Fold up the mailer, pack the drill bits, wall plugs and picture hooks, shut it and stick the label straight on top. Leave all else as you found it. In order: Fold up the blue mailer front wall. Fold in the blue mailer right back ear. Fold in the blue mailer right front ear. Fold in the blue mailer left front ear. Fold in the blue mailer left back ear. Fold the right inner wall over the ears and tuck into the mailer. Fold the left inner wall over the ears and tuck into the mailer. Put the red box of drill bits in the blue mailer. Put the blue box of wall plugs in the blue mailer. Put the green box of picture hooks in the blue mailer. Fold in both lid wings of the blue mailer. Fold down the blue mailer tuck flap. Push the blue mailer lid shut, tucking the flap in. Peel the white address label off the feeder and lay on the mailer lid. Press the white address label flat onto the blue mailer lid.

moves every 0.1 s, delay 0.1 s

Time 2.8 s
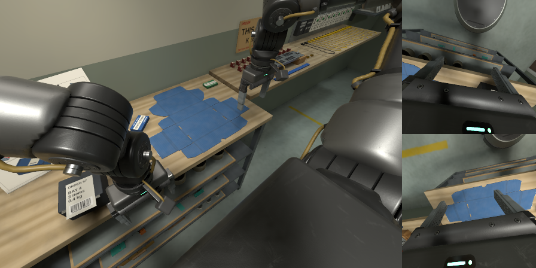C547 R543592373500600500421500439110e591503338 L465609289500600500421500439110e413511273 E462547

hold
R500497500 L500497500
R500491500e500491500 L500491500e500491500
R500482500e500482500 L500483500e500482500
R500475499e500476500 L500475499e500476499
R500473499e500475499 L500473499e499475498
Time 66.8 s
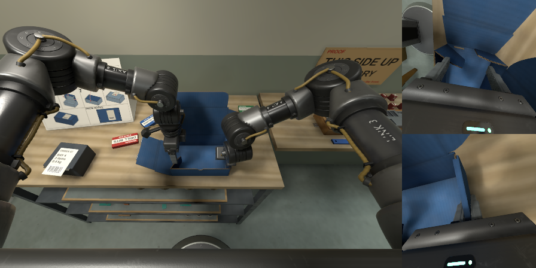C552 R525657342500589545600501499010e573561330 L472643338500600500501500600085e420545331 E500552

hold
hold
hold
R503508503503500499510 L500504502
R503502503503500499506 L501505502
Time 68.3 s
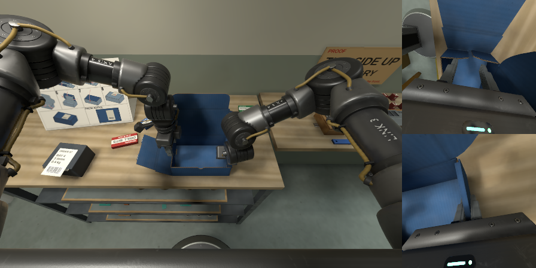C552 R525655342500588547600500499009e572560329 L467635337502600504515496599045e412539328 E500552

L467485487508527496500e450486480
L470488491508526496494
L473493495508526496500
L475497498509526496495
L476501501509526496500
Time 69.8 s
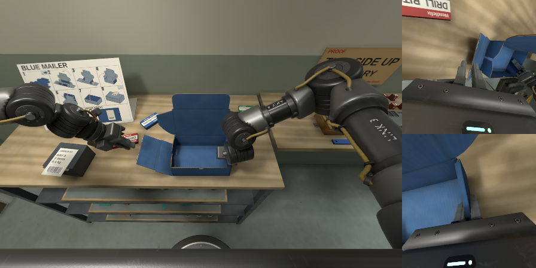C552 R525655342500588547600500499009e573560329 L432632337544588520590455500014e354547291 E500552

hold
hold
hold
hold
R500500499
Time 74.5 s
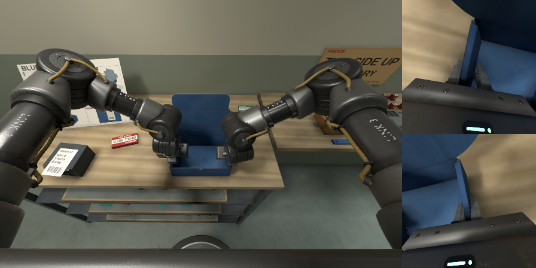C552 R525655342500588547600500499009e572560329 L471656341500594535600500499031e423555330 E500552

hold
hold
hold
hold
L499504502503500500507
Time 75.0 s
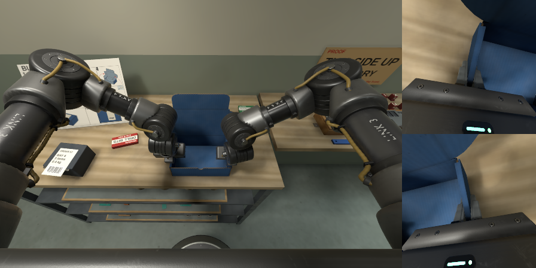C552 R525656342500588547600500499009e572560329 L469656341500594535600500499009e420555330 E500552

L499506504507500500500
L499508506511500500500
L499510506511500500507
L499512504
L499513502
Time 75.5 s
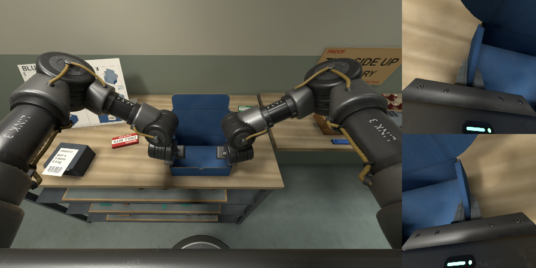C552 R525656342501588547600500499009e572560329 L469657343501589545600500499010e422558331 E500552

L499513502502500500500
L499513502
hold
hold
hold
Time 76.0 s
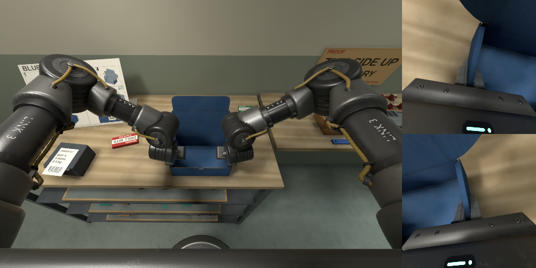C552 R525656342501588547600500499009e572560330 L469657343501589545600500499010e422558331 E500552

L500501502500500500500
hold
L500501502
hold
hold
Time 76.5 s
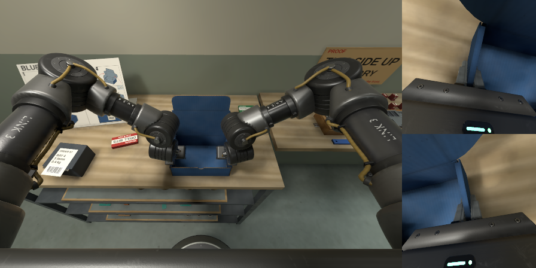C552 R525655342501588547600500499009e572560329 L469657342500590544600500499010e422558330 E500552

L500500500500500500500
hold
hold
hold
L500500500500500500500
hold
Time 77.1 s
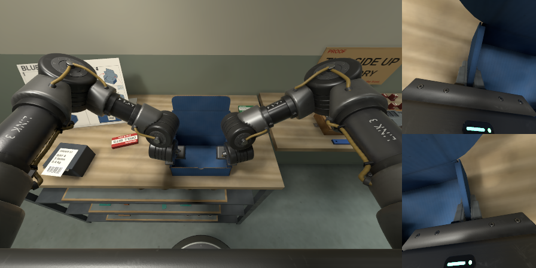C552 R525655342501588547600500499009e572560329 L469657343501590543600500499010e422558330 E500552

hold
hold
R500500499500500500517 L500500500500500500517
hold
hold
R500500500
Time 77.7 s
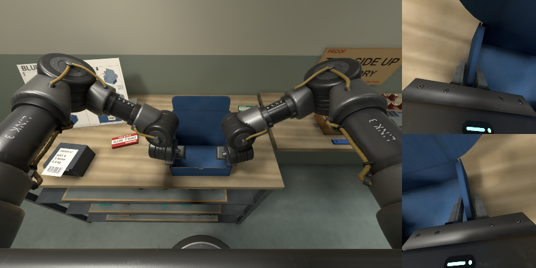C552 R525655342501588547600500499026e572560329 L469657343501590543600500499026e422558330 E500552

R500498500 L500499499502500500500
R500491495 L499490493505500500500
R500482490 L499480485
R500476487e488473503 L499470480
R500475487e483465502 L499463479e520463501
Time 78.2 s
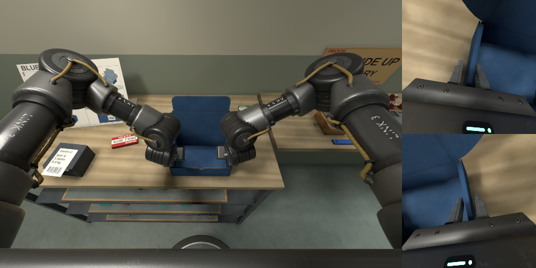C552 R525651339501588547600500499026e571557329 L469652339501588547600500499026e424555330 E500552

R500476487e478463500 L496459481500503501500e513456499
R500476487e481463498 L491460486499507502510e497453496
R504475489499500500500e492466497 L477469499497515503500e452466491
R508476491497500500504e506471496 L464480512495523503518e410485482
R515479496495500500500 L455492520494528504500e391503472
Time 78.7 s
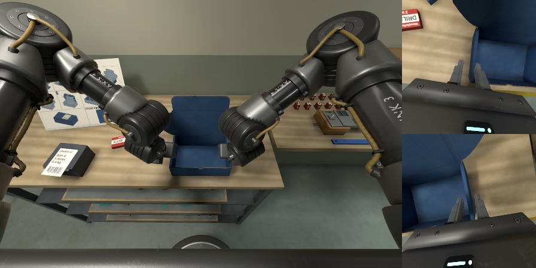C552 R526638333500588547600500499026e563539329 L462634333505589544599503484033e421536329 E500552

R521482502494500500506 L452499523494529504511e398512463
R529484505493500500500 L451506524494529504500e414516459
R534483505492500500503 L451509525495529504508e434514461
R535483504491500500500 L449513525495529504500e451512466
R533482505492500500500 L446515525495529503507e467509474
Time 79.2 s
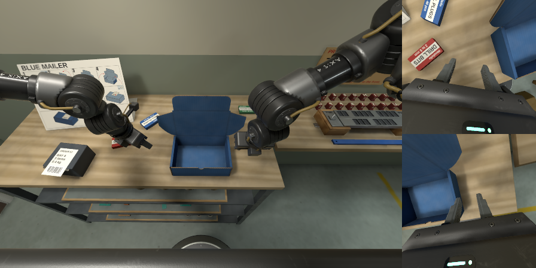C552 R539629334500593536600500499035e583530325 L438635345517594529579505439060e377540312 E500552

R532482506492500500500 L444517525495528503500
R532482506491500500505 L443516526496528504507
R533482505491500500500 L445514525496528504500e497508498
R533481506491501500500 L445511525495529505500e505509506
R525486504494501500500 L458507518496522504500e507508508
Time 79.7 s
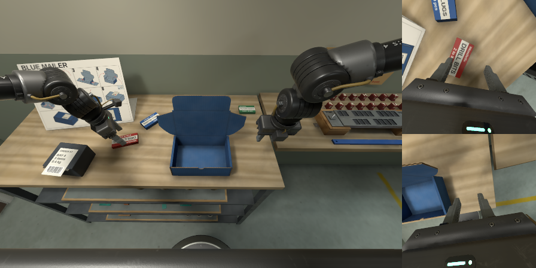C552 R556619337500598522600500499040e607523313 L410643358521597511541502409074e367544305 E500552

R512493502497500500500 L479503509498511502500
hold
hold
hold
hold
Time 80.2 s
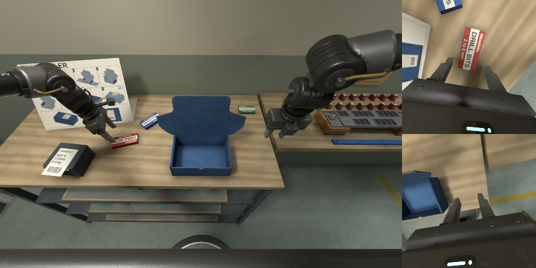C552 R560617337500598518600500499040e613522309 L402644362520598505527500404074e369546307 E500552

hold
hold
hold
L502511500
L505523501
L506529501
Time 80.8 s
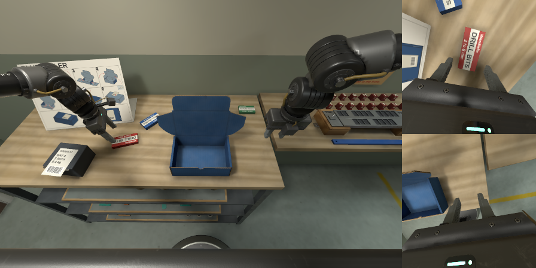C552 R560617337500598518600500499040e612522309 L403646362520598506527500404074e369547307 E500552

L505527502
L504521501
L503515500
L502508500
hold
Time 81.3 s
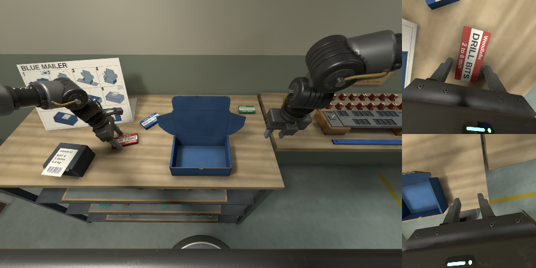C552 R560617337500598518600500499040e612521309 L405658362520598505527500404074e372555310 E500552

hold
L500500500500500500497
hold
hold
L500500500500500500497
hold
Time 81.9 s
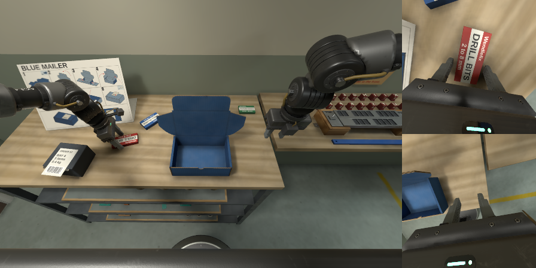C552 R560617337500598518600500499040e612522309 L405659362520598506527500404071e373555310 E500552

L500500500500500500497
hold
L500500499500500500497
hold
L500500500500500500497
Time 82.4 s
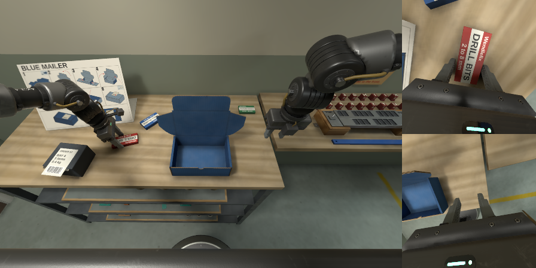C552 R560617337500598518600500499040e612522309 L405659362520598506527500404062e373556310 E500552

hold
L500499500500500500497
hold
L500500500500500500497
L500500500
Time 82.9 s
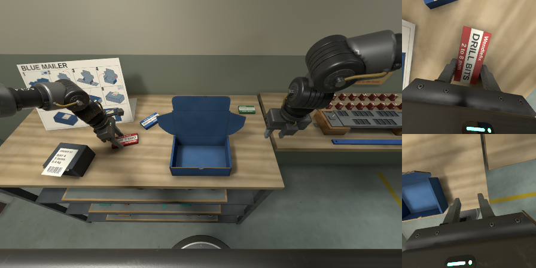C552 R560617337500598518600500499040e612522309 L405659362520598506527500404055e372555310 E500552

hold
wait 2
L502487499500499500500
L507473496500497500500
L524466488500489500500
L541469477500481500500
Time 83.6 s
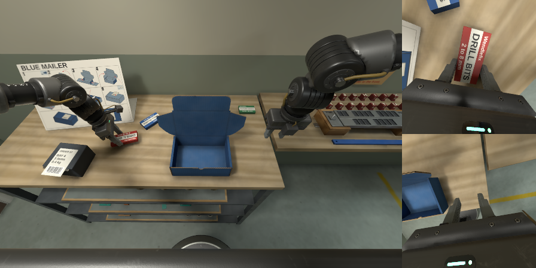C552 R560617337500598518600500499040e612522309 L407652361520598506530500405055e371552309 E500552

L549472469500476500500e496487496
L550473466500475500500e502487501
L549475466500474500500e509488507
L550477466500474499500e518488514
L552481466500473499500e530489522
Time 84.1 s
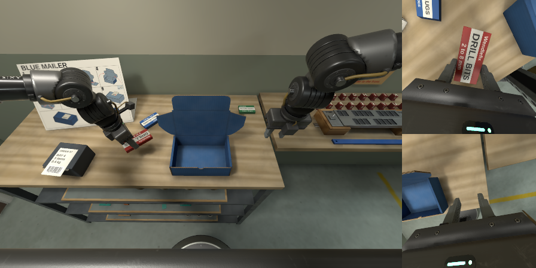C552 R560617337500598518600500499040e612521309 L431638346515598515567501425055e371545309 E500552

L554483468499472499500e545486529
L557488474499472500500e560487534
L560490481499472500500e572487534
L563496490500472500500e580493531
L563501498500473500500e580497524
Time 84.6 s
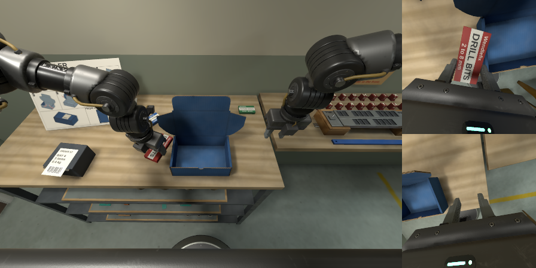C552 R560617337500598518600500499040e612522309 L459632333507598520593500464055e396540323 E500552

L562506507500475499500e580494515
L557508513500479499500e572494507
L537505511500487500500
L515501505500494500500
L500499501
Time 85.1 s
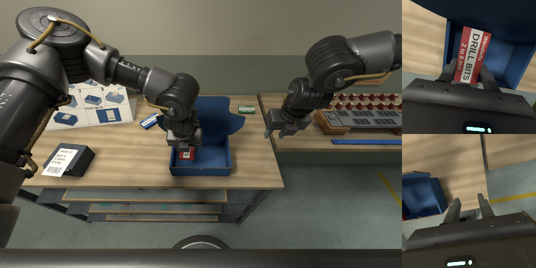C552 R560617337500598518600500499040e611522309 L484635336500598520600501498055e431538330 E500552

hold
hold
hold
L500517500
L499535500
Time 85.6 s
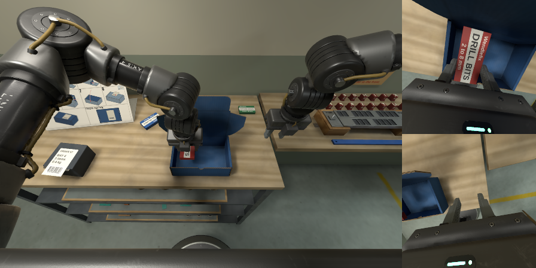C552 R560617337500598518600500499040e612522309 L484635336500598521600500499055e432538330 E500552

L498547499
L499545500
L500537499
L500525499501500500514
L501513500
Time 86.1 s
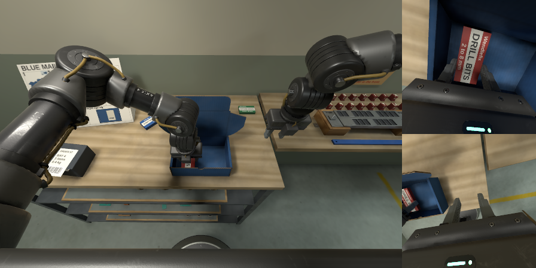C552 R560617337500598518600500499040e612522309 L484656336500598520600500499055e434554330 E500552

hold
L499500500
hold
hold
hold
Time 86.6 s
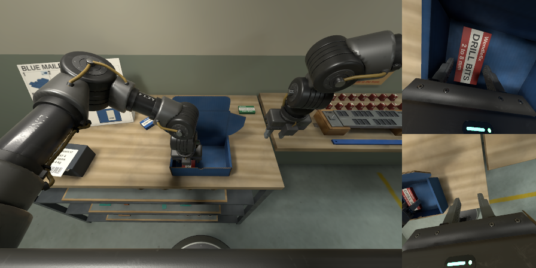C552 R560617337500598518600500499040e612522309 L484658336500598521600500499069e434557331 E500552

hold
hold
hold
L499499500
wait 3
L500478499e500480501
L499456499e497461500
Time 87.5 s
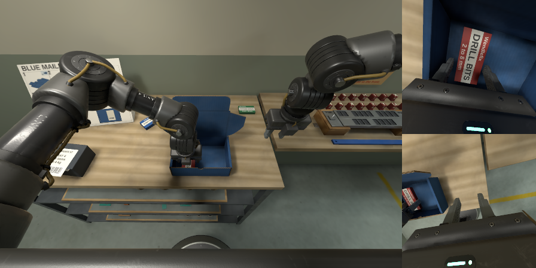C552 R560617337500598518600500499040e612522309 L484657336500598521600500499069e434557331 E500552

L494444498500501500500
L486448495499503500500
L468460494499508500500
L450474496500513500500
L440485505500515500500
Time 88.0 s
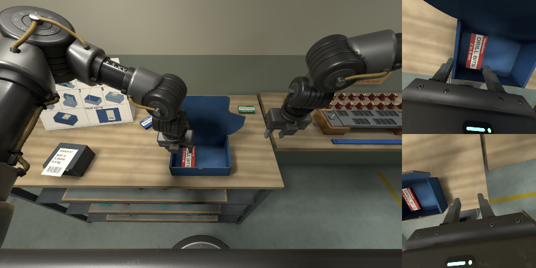C552 R560617338500598518600500499040e612521309 L475633335502598521600500491069e424537330 E500552

L439490516500515500503
L443494527499515500500e433497477
L448498535499515500500e445500477
L453502542500515500500e457504480
L457505547501514500500e470506485
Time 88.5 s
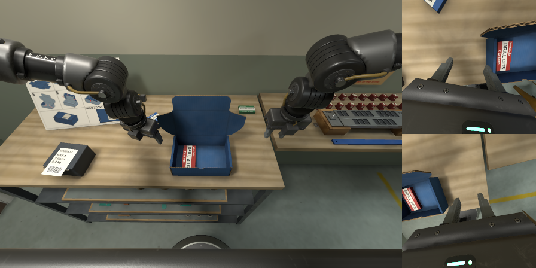C552 R560617337500598518600500499040e612521309 L447630346507598519594500466072e391534320 E500552

L461509551500514500500
L467512553500515500500
L474516556501515500500
L482520557501516501503
L493525558501517501500
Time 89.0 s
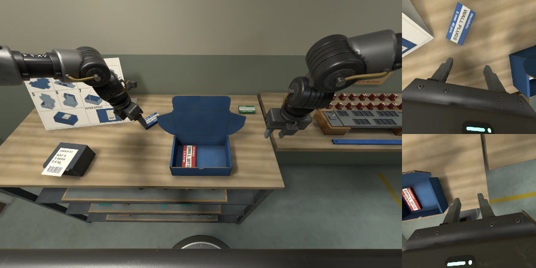C552 R560617337500598518600500499040e612521309 L430636373512598517582499443072e385539318 E500552

L503526553501516500500
L506518535501511500500
hold
hold
hold
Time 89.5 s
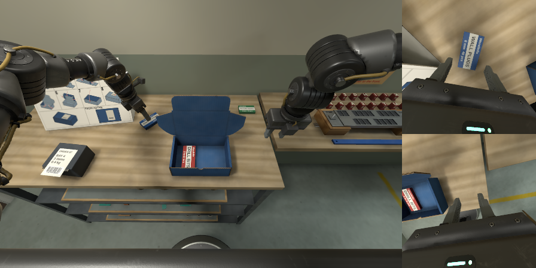C552 R560617337500598518600500499040e612521309 L429644390515598514570500429075e401549325 E500552

hold
L501501501
hold
hold
hold
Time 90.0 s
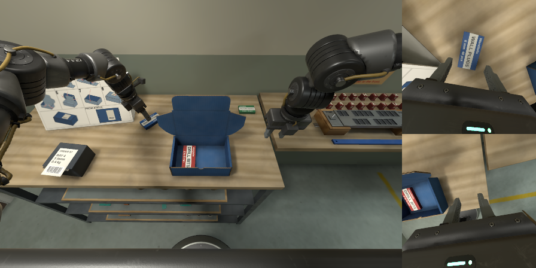C552 R560617337500598518600500499040e612521309 L429644390515598515570500429075e401549325 E500552

hold
L501512501
L503523503
L504529504
L503526504
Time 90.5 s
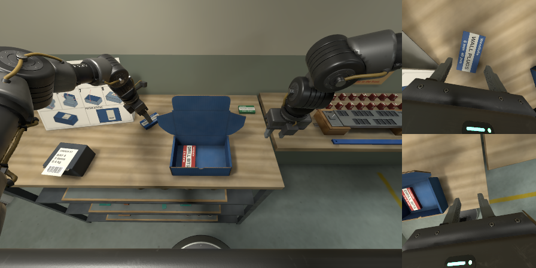C552 R560617337500598518600500499040e612521309 L430650391515598515570500429075e403552326 E500552

L502522503
L502516502
L502508501
L501503500
hold
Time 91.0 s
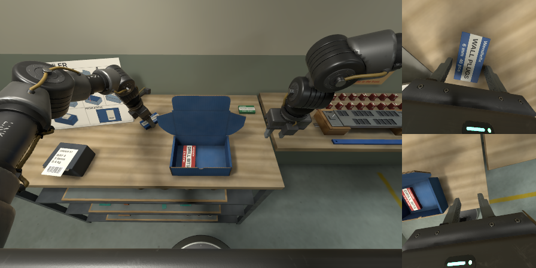C552 R560617337500598518600500499040e612521309 L431658392515598515570500429075e408560327 E500552

L500500500500500500497
hold
hold
L500499500500500500497
hold
L500500500500500500497
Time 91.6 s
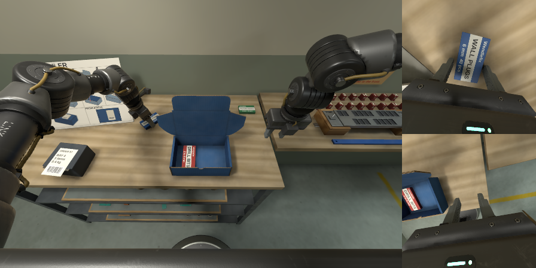C552 R560617337500598518600500499040e612521309 L431658392515598515570500429069e408560327 E500552

hold
L500500500500500500497
hold
L500499500500500500497
hold
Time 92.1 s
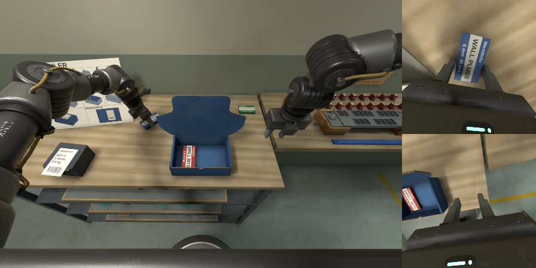C552 R560617337500598518600500499040e612521309 L431658392515598515570500429063e408560327 E500552

L500500499500500500497
hold
L500500500500500500497
hold
hold
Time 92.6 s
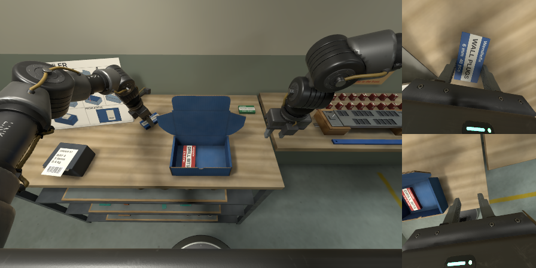C552 R560617337500598518600500499040e612521309 L431658392515598515570500429055e408560327 E500552

hold
hold
L499486496
L498474488500498500500e476481493
L497471469500493500500e455482486
L497476448500490500500
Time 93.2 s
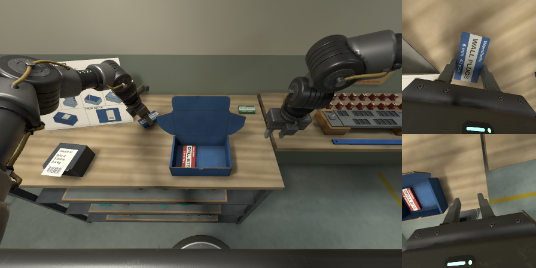C552 R560617337500598518600500499040e612522309 L431652389514598515572500431055e403557326 E500552

L499478437500488500500
L504478435500487500500
L512480436499487500500
L519481438499487500500
L526482440499487500500e498487498
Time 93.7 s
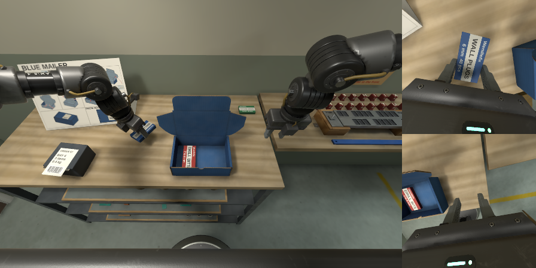C552 R560617337500598518600500499040e613522309 L433641359511598519585501447055e380550316 E500552

L532483443499487500500e512481507
L539484448499487500500e530480517
L547486453499486500500e548482525
L555489463498486500500e565485529
L561492473499486500500e578483527
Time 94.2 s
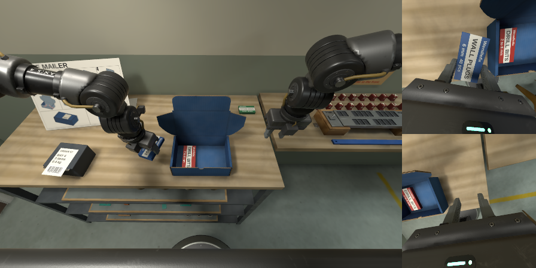C552 R560617337500598518600500499040e612522309 L452633333507598521595500468055e389542320 E500552

L565496484499487500500e582487522
L567499493499488500500e584486514
L566501505499489500500e578486506
L564505513500490500500e571496501
L563506521500491500500e562506498
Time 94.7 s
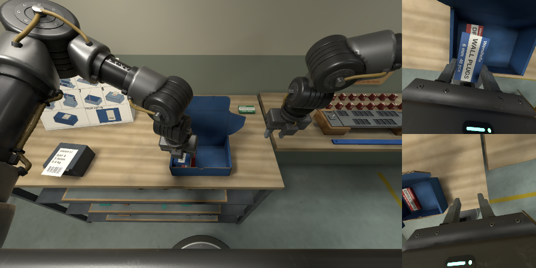C552 R560617337500598518600500499040e612521309 L484632329502598521599500489055e429534329 E500552

L558508522500492499500e553512496
L537505516500495499500
L515502507
hold
hold
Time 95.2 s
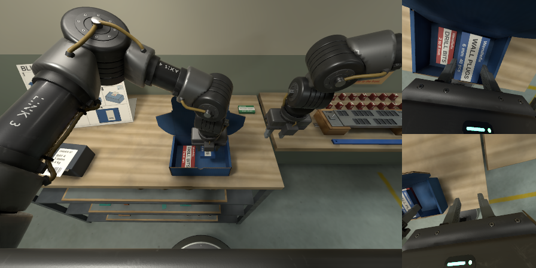C552 R560617337500598518600500499040e612521309 L503634336500598520600500499055e450537327 E500552

hold
hold
hold
L500500500
hold
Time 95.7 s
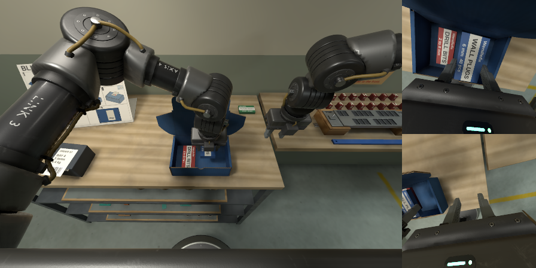C552 R560617337500598518600500499040e612521309 L503634336500598520600500499055e450537328 E500552

hold
L501518500
L503536500
L503547500
L501545501
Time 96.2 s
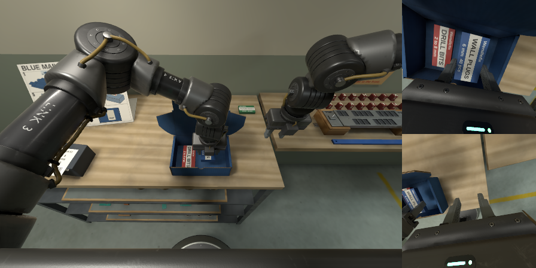C552 R560617337500598518600500499040e612521309 L504644336500598520600500499055e452543328 E500552

L500537500501500500500
L500525499501500500514
L500513499
hold
hold
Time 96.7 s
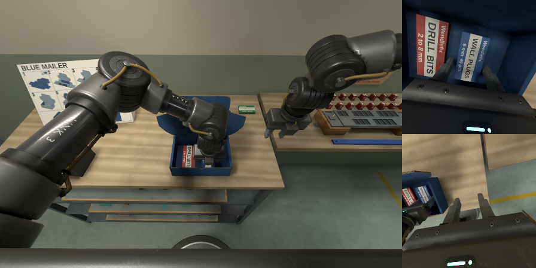C552 R560617337500598518600500499040e612521309 L504658336500598521600500499069e454556328 E500552

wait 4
L499499499
hold
hold
L500500500
hold
